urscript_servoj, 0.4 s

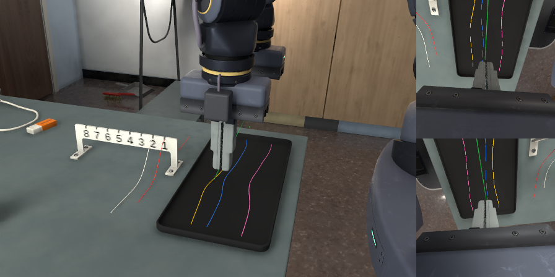R joints -13 27 11 108 -28 58 -46, 406 -98 940, 0 0 -100, 100 -4 0, 2. L joints -12 27 13 109 -29 58 -48, 403 94 940, 0 0 -100, -100 2 0, 2. Torso joints 485. Base. Camera 287 592 1215, 24 -87 -43, -96 -28 2
servoj([-0.2312, 0.4684, 0.1998, 1.8868, -0.4915, 1.0066, -0.7997]) # right
rq_move(251) # right
servoj([-0.2166, 0.4694, 0.2297, 1.8946, -0.5053, 1.0053, -0.8373]) # left
rq_move(251) # left
set_torso([0.485])
set_base([0.000, 0.000, 0.0000])

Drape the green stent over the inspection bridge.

servoj([-0.1802, 0.6529, 0.1954, 1.4970, -0.4899, 1.1760, -0.9944]) # right
rq_move(242) # right
servoj([-0.1937, 0.6673, 0.2146, 1.4925, -0.5020, 1.1775, -0.9636]) # left
rq_move(242) # left
set_base([0.000, 0.000, 0.0003])
